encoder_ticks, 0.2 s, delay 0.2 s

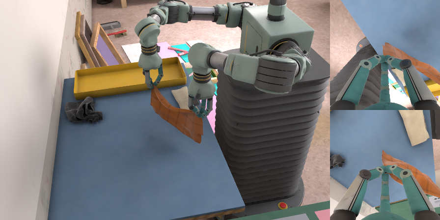R joints 98 9 -85 79 -125 121 87, 525 6 192, 0 0 -100, -54 84 0, 0, tips 0 -5 147, 6 4 147, -10 6 148. L joints 131 50 -123 128 -96 89 45, 375 237 191, 0 0 -100, 100 4 0, 0, tips 0 6 147, 5 -3 148, -9 -6 147. Torso joints 311. Base. Camera 619 1151 961, -10 -78 -62, -98 16 -5
3165,2153,1084,2952,626,3423,3037,0,0,-5,147,6,4,147,-10,6,148,3537,2611,652,3508,954,3066,2559,0,0,6,147,5,-3,148,-9,-6,147,311,0,0,2048

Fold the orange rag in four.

3148,2227,1093,3049,616,3429,3108,12,0,13,136,-13,-7,133,13,-7,133,3498,2559,676,3496,958,3036,2560,13,0,-11,137,-17,10,132,11,6,133,311,0,0,2048
